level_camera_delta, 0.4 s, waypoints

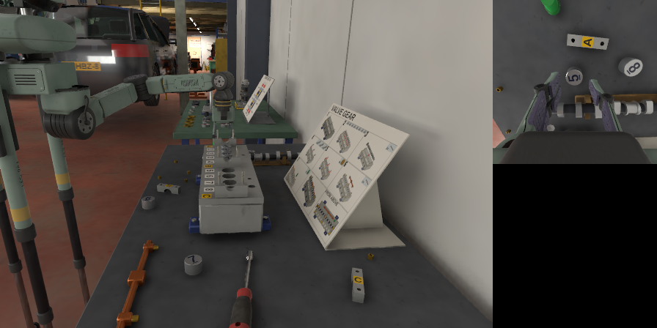R -86 352 1260, 0 100 0, 100 0 9, 51. Base. Camera 418, 1 33 94, 100 -2 0

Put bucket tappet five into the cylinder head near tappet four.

R499530501500500500500 B500500500
